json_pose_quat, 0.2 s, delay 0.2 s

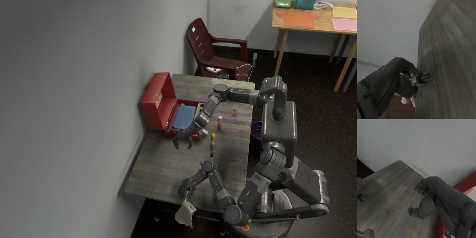R 533 89 906, 0 20 -98, 98 19 4, 54, tips 15 13 124, 21 81 126, 4 81 125, -12 81 122, -28 83 109. L 470 309 749, 7 47 -88, -93 -29 -23, 25, tips -1 -28 121, 21 -63 124, 5 -72 127, -12 -73 122, -27 -64 109. Base. Camera 248 1167 2257, 19 -68 -71, -97 -23 -4
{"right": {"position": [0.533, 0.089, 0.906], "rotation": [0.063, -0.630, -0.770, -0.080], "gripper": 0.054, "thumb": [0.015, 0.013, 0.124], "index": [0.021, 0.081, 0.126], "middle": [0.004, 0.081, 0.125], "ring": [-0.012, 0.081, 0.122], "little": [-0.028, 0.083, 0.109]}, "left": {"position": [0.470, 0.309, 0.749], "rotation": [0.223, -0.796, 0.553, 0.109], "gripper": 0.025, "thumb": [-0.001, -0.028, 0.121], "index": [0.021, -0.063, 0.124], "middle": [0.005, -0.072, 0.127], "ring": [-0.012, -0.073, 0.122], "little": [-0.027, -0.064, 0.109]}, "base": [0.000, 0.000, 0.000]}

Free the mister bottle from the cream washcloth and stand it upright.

{"right": {"gripper": 0.053, "index": [0.021, 0.081, 0.125], "middle": [0.004, 0.082, 0.125], "ring": [-0.012, 0.082, 0.122]}, "left": {"position": [0.469, 0.309, 0.746], "gripper": 0.010, "thumb": [0.012, -0.066, 0.105], "index": [0.020, -0.044, 0.117], "middle": [0.004, -0.055, 0.121], "ring": [-0.012, -0.069, 0.121], "little": [-0.027, -0.065, 0.109]}}
